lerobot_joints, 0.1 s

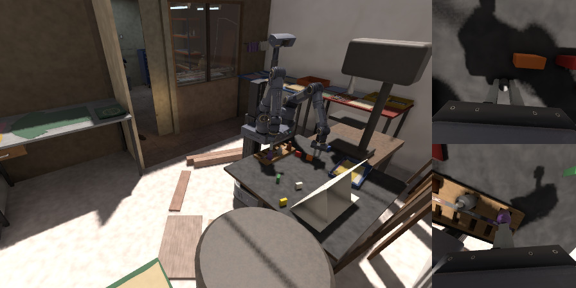R joints -44 23 -82 138 14 27 -70, 253 -327 918, 0 1 -100, 39 -92 -1, 0. L joints -39 66 -20 87 0 38 -51, 473 -25 820, 0 0 -100, -98 -17 0, 20. Torso joints 545. Base. Camera 989 -1538 1759, -64 58 -51, 67 74 0
{"right_j1.pos": -43.8, "right_j2.pos": 22.7, "right_j3.pos": -82.0, "right_j4.pos": 138.0, "right_j5.pos": 14.1, "right_j6.pos": 27.4, "right_j7.pos": -69.8, "right_grip.pos": 0, "left_j1.pos": -38.5, "left_j2.pos": 66.2, "left_j3.pos": -19.5, "left_j4.pos": 87.2, "left_j5.pos": 0.3, "left_j6.pos": 37.6, "left_j7.pos": -51.4, "left_grip.pos": 18, "t1.pos": 545.0, "forward.pos": 0.0, "left.pos": 0.0, "turn_left.pos": 0.0}

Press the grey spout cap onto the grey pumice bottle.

{"right_j1.pos": -42.7, "right_j2.pos": 22.8, "right_j3.pos": -80.9, "right_j4.pos": 138.3, "right_j5.pos": 14.3, "right_j6.pos": 26.7, "right_j7.pos": -70.1, "right_grip.pos": 0, "left_j1.pos": -38.5, "left_j2.pos": 66.2, "left_j3.pos": -19.5, "left_j4.pos": 87.2, "left_j5.pos": 0.3, "left_j6.pos": 37.6, "left_j7.pos": -51.4, "left_grip.pos": 0, "t1.pos": 545.0, "forward.pos": -0.1, "left.pos": -0.1, "turn_left.pos": 0.0}
